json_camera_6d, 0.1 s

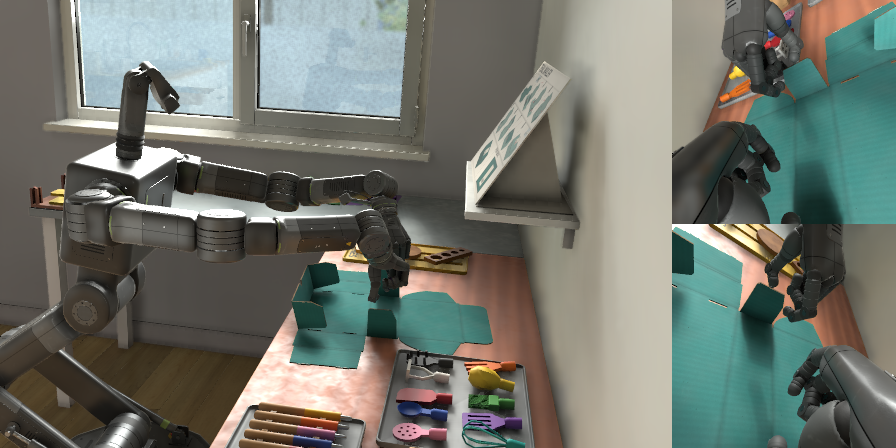R 104 167 1617, -2 94 34, 49 -28 82, 25, tips 16 19 106, 16 75 107, 6 43 74, -10 40 66, -21 39 60. L 123 118 1774, -3 96 27, -28 -27 92, 25, tips 16 -19 107, 16 -75 108, 6 -44 74, -10 -40 66, -21 -39 60. Base. Camera 731, 4 -95 -30
{"right": {"position": [0.104, 0.167, 1.617], "rotation": [-0.871, -0.184, 0.455, 0.490, -0.283, 0.824], "gripper": 0.025, "thumb": [0.016, 0.019, 0.106], "index": [0.016, 0.075, 0.107], "middle": [0.006, 0.043, 0.074], "ring": [-0.010, 0.040, 0.066], "little": [-0.021, 0.039, 0.060]}, "left": {"position": [0.123, 0.118, 1.774], "rotation": [-0.959, 0.046, -0.280, -0.282, -0.270, 0.921], "gripper": 0.025, "thumb": [0.016, -0.019, 0.107], "index": [0.016, -0.075, 0.108], "middle": [0.006, -0.044, 0.074], "ring": [-0.010, -0.040, 0.066], "little": [-0.021, -0.039, 0.060]}, "base": [0.000, 0.000, 0.000]}

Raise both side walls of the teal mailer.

{"right": {"position": [0.093, 0.171, 1.597], "rotation": [-0.888, -0.174, 0.425, 0.459, -0.297, 0.837], "gripper": 0.025, "thumb": [0.017, 0.019, 0.106], "index": [0.016, 0.075, 0.107], "middle": [0.007, 0.043, 0.074], "ring": [-0.010, 0.040, 0.067], "little": [-0.021, 0.039, 0.060]}, "left": {"position": [0.118, 0.110, 1.796], "rotation": [-0.968, 0.036, -0.248, -0.248, -0.254, 0.935], "gripper": 0.025, "thumb": [0.016, -0.019, 0.107], "index": [0.016, -0.075, 0.108], "middle": [0.006, -0.044, 0.075], "ring": [-0.010, -0.040, 0.066], "little": [-0.021, -0.039, 0.060]}, "base": [0.000, 0.000, 0.000]}
